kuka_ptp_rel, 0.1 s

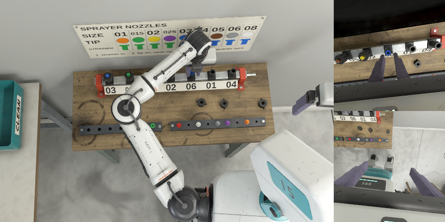R joints 152 22 -95 80 -34 116 -112, 300 -100 494, 0 0 -100, 0 -100 0, 128. L joints 98 39 -95 85 96 -91 52, 525 223 130, 0 0 -100, 11 -99 0, 26. Torso joints 386. Base. Camera 46 279 1399, 25 2 -97, 6 -100 -1

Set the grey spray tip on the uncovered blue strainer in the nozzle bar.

R: PTP_REL {A1 -0.06, A2 0.01, A3 -0.03, A4 0.00, A5 -0.05, A6 -0.02, A7 -0.05}
L: PTP_REL {A1 0.53, A2 0.59, A3 0.14, A4 4.73, A5 0.24, A6 -0.10, A7 4.47}
